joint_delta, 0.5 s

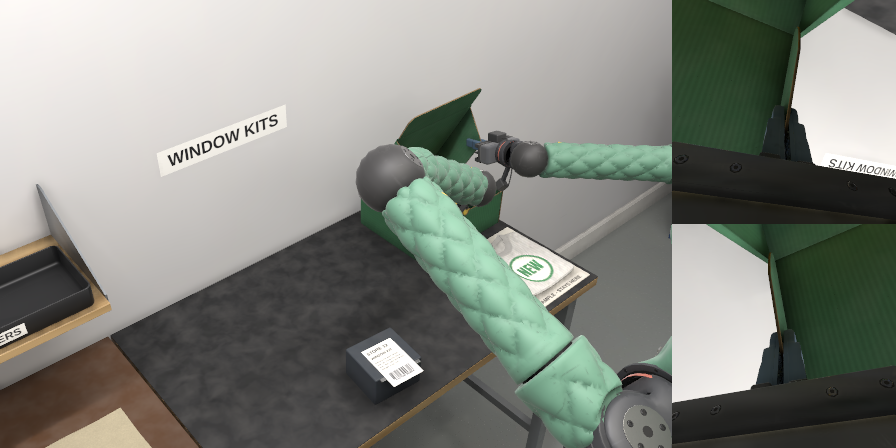R joints 78 61 -79 112 13 -59 82, 919 -363 221, 96 -12 -25, 14 99 8, 2. L joints 117 5 -126 97 35 -77 126, 915 -123 222, 96 13 -24, -15 98 -8, 2. Torso joints 561. Base. Camera -202 983 1223, 63 -50 -59, -63 -78 -2

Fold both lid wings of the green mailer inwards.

R440519507522338537587498 L462501491526383430537498 T501 B500500500
